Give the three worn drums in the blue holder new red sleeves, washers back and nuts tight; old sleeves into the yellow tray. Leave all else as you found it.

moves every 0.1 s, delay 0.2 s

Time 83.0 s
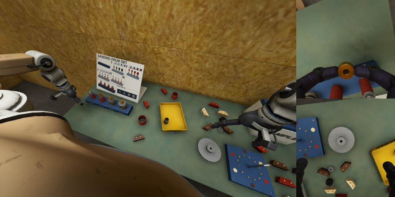C551 R584598284500600500412500547126t500426646i500574647e617518245 L385632349500600500418500557020t500520630i500483630e374537302 E528551

L503492513500482500500
L503494513500481501500
L503495514500481501500
L503496514500482500500
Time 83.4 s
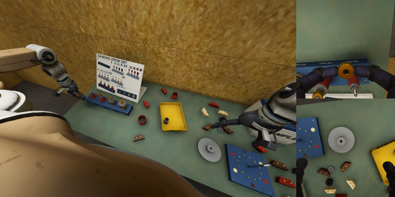C551 R584598284500600500412500547126t500426646i500574647e617518245 L386629354501600500407500536020t500520630i500483630e376538306 E528551

L503497514500482500500
L503498513500482500500
L503498513501482501500
L503498514501481501500
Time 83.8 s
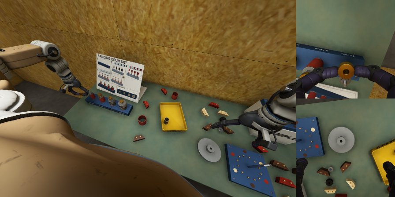C551 R584598284500600500412500547126t500426646i500574647e617518245 L387628361500600500400500506020t500520630i500483630e381540312 E528551

L503498514500481500500
L504498514500482500500e518502517
L504498514501482500500e517501517
L503498514501482501500e518499517
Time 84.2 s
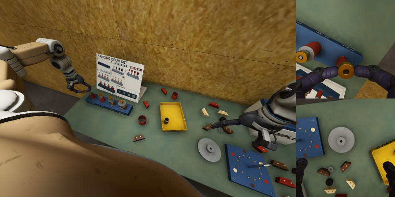C551 R584598284500600500412500547126t500426646i500574647e617518245 L388628368500600500402500478020t500520630i500483630e386542318 E528551

L503498512500483501500e521501517
L503497511500485500500e521500516
L502498505500491500500
hold
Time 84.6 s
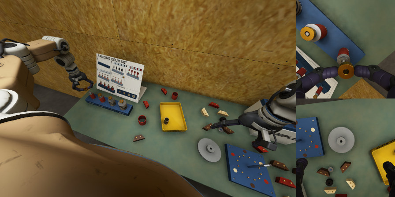C551 R584598284500600500412500547126t500426646i500574647e617518245 L389628374500600500412500453020t500520630i500483630e393541324 E528551

hold
L501498498501500501500
L501498498
hold
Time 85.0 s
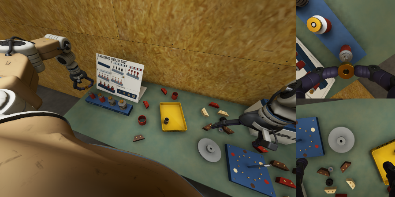C551 R583598284500600500412500547126t500426646i500574647e617518245 L389627376500600500416500446020t500520630i500483630e396541326 E528551

L501500498
L500507498
L500514499
L501514498
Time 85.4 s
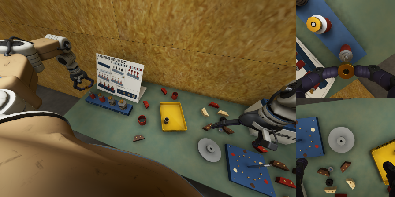C551 R583598284500600500412500547126t500426646i500574647e617518245 L389628377499600500416500446020t500520630i500483630e395541326 E528551

L501511498
L501507498
L501505498
L501505498
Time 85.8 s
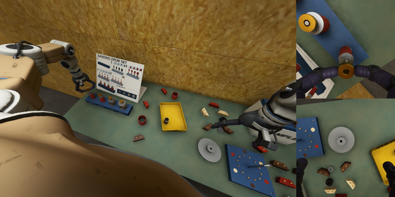C551 R583598284500600500412500547126t500426646i500574647e617518245 L389634377499600500416500446020t500520630i500483630e397544327 E528551

L500506497
L500503497
L501499498
Lt500494497i500508497
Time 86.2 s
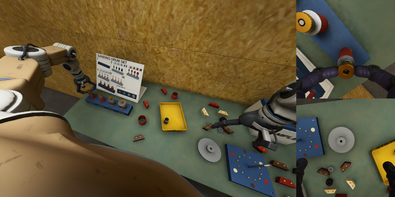C551 R583598284500600500412500547126t500426646i500574647e617518245 L389637377499600500416500446020t500520630i500483630e399546327 E528551

Lt500496498i500505499
L501499498500504499500t500497498i500504499
L501499498500522499500
L502498498500542500500i500505498
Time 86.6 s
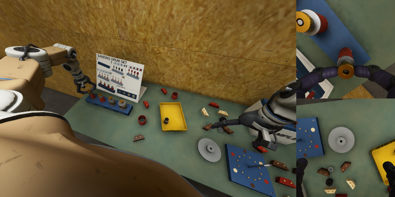C551 R583598284500600500412500547126t500426646i500574647e617518245 L389638377500600500416500446021t500520630i500482631e399546328 E528551

L502498498500551501500t500496499i500506498
L502499497500553501500t500495498i500507497
L501499497500554500500i500508497
L501498497500553500500t500494497i500509496
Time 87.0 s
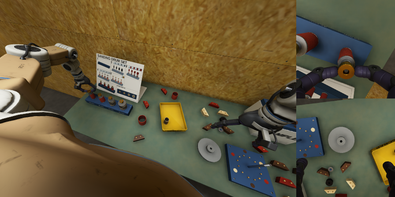C551 R583598284500600500412500547126t500426646i500574647e617518245 L390638377500600500400500504021t500520629i500482630e399545328 E528551

L502498497501554500500i500510496
L501498497501555500500t500493497
L500498497500554500500
L501498498500553500500
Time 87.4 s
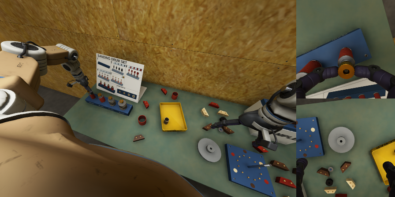C551 R583598284500600500412500547126t500426646i500574647e617518245 L390638377500600500426500567020t500520629i500483630e398543327 E528551

L501498498500554500500
L501499498500553500500e504501503
L500499498501554500500
L500498498501552500500e501503501
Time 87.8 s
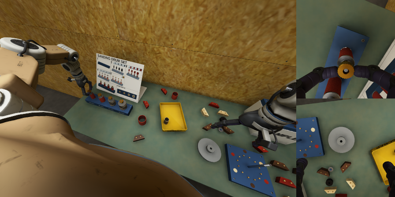C551 R583598284500600500412500547126t500426646i500574647e617518245 L390638376500600500507500600020t500519629i500483630e398541328 E528551

L500498498500553500500
L500499498500553500500t500496498i500508497
L500498498500554500500t500499499i500503499e503502501
L500498498501547500500t500501500i500499500
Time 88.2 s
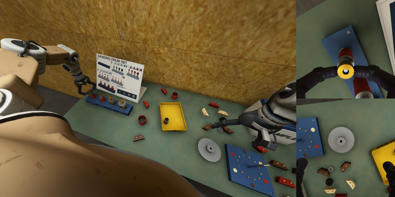C551 R583598284500600500412500547126t500426646i500574647e617518245 L390638376500600499575500566020t500519629i500482631e398542328 E528551

L501499498501508500500t500503500i500497500
L501499498500467500500t500505500i500496500
L501498498500448500500t500506501i500494500
L501498498500444500500t500503501
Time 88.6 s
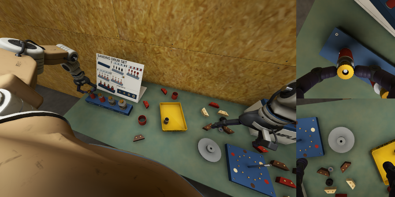C551 R583598284500600500412500547126t500426646i500574647e617518245 L390638376500600500593500536025t500521629i500479631e397541327 E528551

L500498498500443500500i500497500
L500498498500444500500
L501498497500444500500
L501498497500444500500i500501500
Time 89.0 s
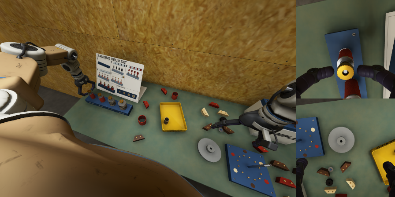C551 R583598284500600500412500547126t500426646i500574647e617518245 L389638376500600500538500593034t500525630i500475631e397544327 E528551

L500498498500444500500
L501498498500445500500
L501498497500445500500
L501498497500445500500
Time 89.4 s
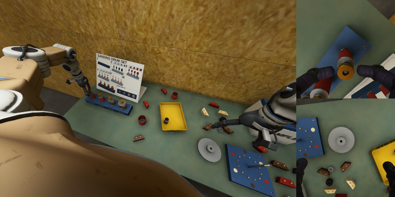C551 R583598284500600500412500547126t500426646i500574647e617518245 L389638376500600500466500594034t500525630i500475631e398546327 E528551

L501498497500444500500
L501498497500445500500
L501498498500445500500
L501498498500444500500
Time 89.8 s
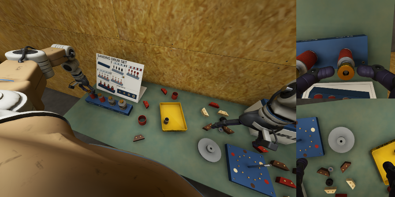C551 R583598284500600500412500547126t500426646i500574647e617518245 L389638376500600500404500530033t500525630i500475631e398548327 E528551

L501498497500444500500e505500503
L501498497500444500500
L501498497500445500500e504498502
L501498497500445500500
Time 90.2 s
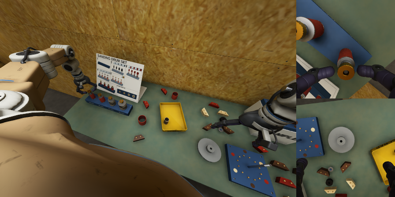C551 R583598284500600500412500547126t500426646i500574647e617518245 L389638376500600500414500449033t500525630i500475631e400550328 E528551

L501497497501444500500
L501498497500445500500e502500501
L501498497500444500500
L501497498501444500500
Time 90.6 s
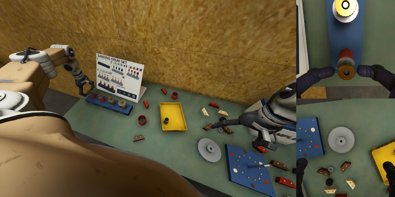C551 R583598284500600500412500547126t500426646i500574647e617518245 L389638376500600500479500402033t500525630i500475631e400549328 E528551

L501498497500444500500e505499502
L501498497500444500500t500495500i500505500
L501497498501444500500
L501499497500449500500i500505500
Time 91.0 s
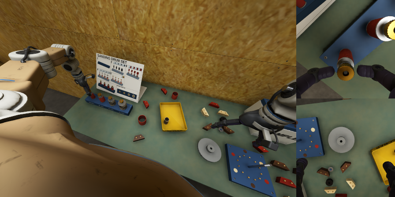C551 R583598284500600500412500547126t500426646i500574647e617518245 L389638377500600499558500419033t500525630i500476631e400549328 E528551

L500498497500466500500t500498500i500505500
Lt500503500i500505500
L501498497t500501499i500502498
Lt500498498i500505497
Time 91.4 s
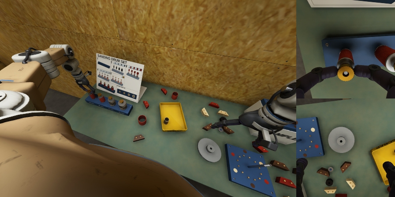C551 R583598284500600500412500547126t500426646i500574647e617518245 L389638377500600500593500464023t500521630i500481631e401550328 E528551

L502498497500504500500t500494497i500509495
L502498497500523500500
L502497497500544500500t500494498i500510495
L501497497501554500500
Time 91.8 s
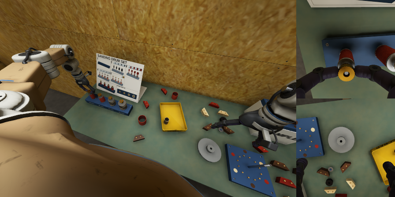C551 R584598284500600500412500547126t500426646i500574647e617518244 L389638377500600499592500460021t500520629i500483630e401550328 E528551

L501497496501555500500t500494498i500510496
L501498497500555500500
L501498497500557500500
L501497497500556500500
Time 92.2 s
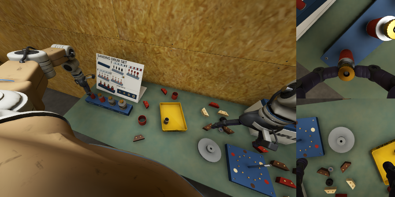C551 R584598284500600500412500547126t500426646i500574647e617518244 L389638377500600500536500407020t500520629i500483630e399549327 E528551

L501498497500556500500
L501498497500555500500
L500498497501557500500
L500498498501555500500e500494501
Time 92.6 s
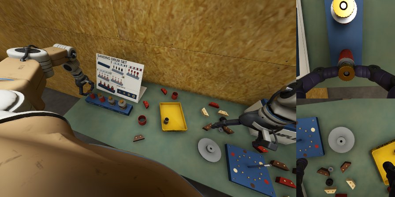C551 R583598284500600500412500547126t500426646i500574647e617518245 L390638376500600500456500410020t500520630i500483630e399547328 E528551

L500498498500556500500
L500498498500556500500
L500498498500556500500
L501498499500556500500
